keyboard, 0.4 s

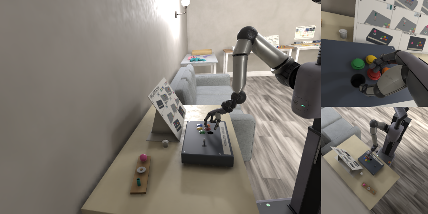R 223 471 845, -33 86 -39, -70 5 71, 37, tips 13 14 105, 20 64 105, 7 64 104, -8 34 55. Base. Camera 553, -3 37 93, 100 9 0

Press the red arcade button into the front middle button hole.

> r1 middle -1 1 1
